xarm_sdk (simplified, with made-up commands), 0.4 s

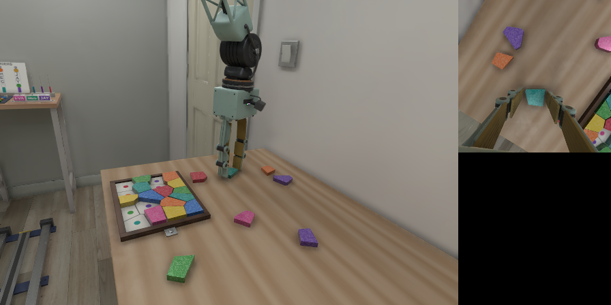R 835 336 31, 0 0 -100, -90 -43 0, 66. Camera 470 -276 356, 47 81 -37, 88 -48 7
arm.set_servo_cartesian([835.0, 336.0, 31.3, 179.8, 0.1, -64.3])
arm.set_gripper_position(320)

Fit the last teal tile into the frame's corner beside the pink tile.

arm.set_servo_cartesian([835.0, 336.0, 30.9, 179.9, 0.1, -64.3])
arm.set_gripper_position(247)
